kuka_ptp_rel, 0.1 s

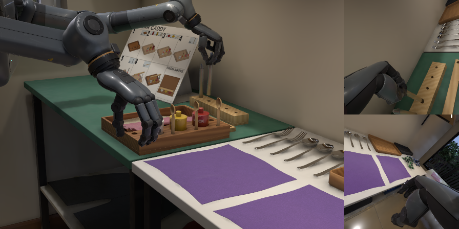R joints 103 136 -122 140 48 -61 76, 412 -489 956, 0 -1 -100, 76 -65 0, 55, tips 16 11 124, 27 82 125, 6 83 125, -16 83 121. L joints 65 41 -46 74 51 -68 29, 765 167 980, 4 1 -100, -98 19 -4, 0, tips 17 -38 123, 24 -47 122, 6 -61 125, -14 -43 57. Torso joints 599. Base. Camera 294 -1378 1264, 20 94 -29, 98 -21 2

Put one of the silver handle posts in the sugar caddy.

R: GRIP(55.8)
L: SET_thumb({thumb_x -0.1, thumb_y -1.0, thumb_z -0.9})
